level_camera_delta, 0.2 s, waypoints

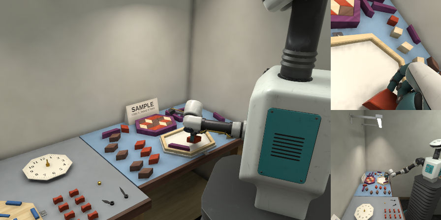R 151 680 1234, 1 100 -1, 34 0 94, 19, tips 17 23 107, 17 69 108, 6 45 62, -10 43 56, -22 41 51. Base. Camera 730, 1 39 92, 100 -2 0

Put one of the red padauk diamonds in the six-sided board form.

R500505500500500500485t500505498i501493497m500500501r500499500l500500500 B500500500
